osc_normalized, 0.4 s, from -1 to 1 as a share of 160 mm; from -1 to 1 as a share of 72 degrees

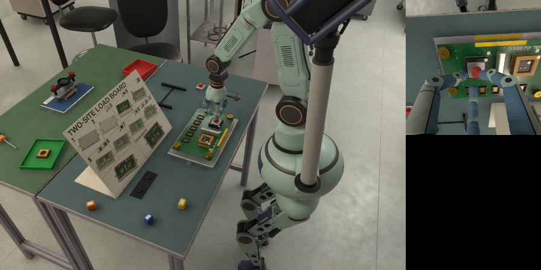R 280 -91 90, 1 1 -100, 69 73 1, 25, tips 0 -21 146, 18 10 146, -18 10 146. Base. Camera 106 986 987, 15 -71 -68, -98 -21 1

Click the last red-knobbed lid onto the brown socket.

[0.219, -0.486, 0.111, 0.000, 0.000, 0.000, 0.56, 0.000, -0.019, 0.006, 0.022, 0.013, 0.001, -0.019, 0.012, 0.000, 0.000, 0.000, 0.000]
